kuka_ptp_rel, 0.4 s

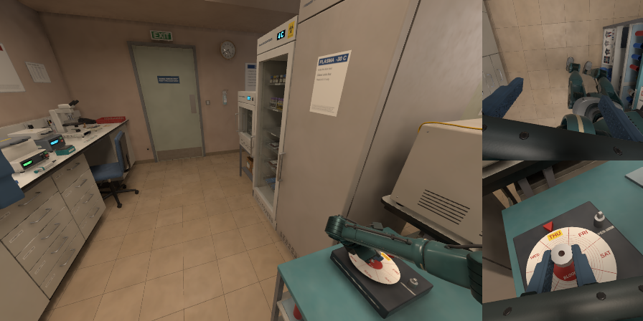R joints 67 43 -95 69 35 -94 127, 520 -481 108, 2 -80 -60, -100 -2 -1, 27. L joints 170 62 -120 113 -41 115 -127, 260 290 553, 0 0 -100, 0 -100 0, 110. Torso joints 487. Base. Camera 122 -1 649, 91 -1 -41, -1 -100 0

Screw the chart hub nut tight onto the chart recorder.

R: PTP_REL {A1 -1.27, A2 -1.08, A3 -0.20, A4 -1.91, A5 -0.52, A6 0.82, A7 0.25}
R: GRIP(17.2)
